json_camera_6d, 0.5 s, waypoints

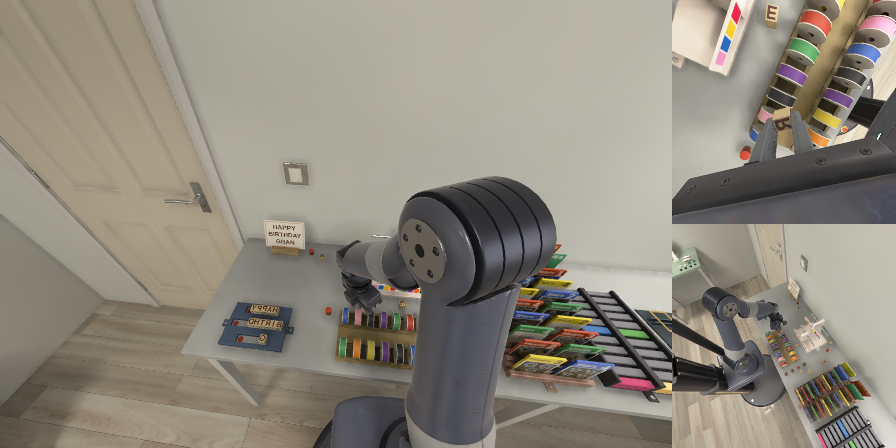R 86 249 665, 20 75 63, 58 43 -69, 21. Base. Camera 730, 0 -76 -65
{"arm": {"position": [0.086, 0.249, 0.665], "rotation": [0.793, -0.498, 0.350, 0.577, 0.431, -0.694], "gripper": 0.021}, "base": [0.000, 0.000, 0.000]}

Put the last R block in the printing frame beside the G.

{"arm": {"position": [-0.112, 0.280, 0.651], "rotation": [0.981, -0.175, 0.081, 0.175, 0.629, -0.758], "gripper": 0.000}, "base": [0.000, 0.000, 0.000]}
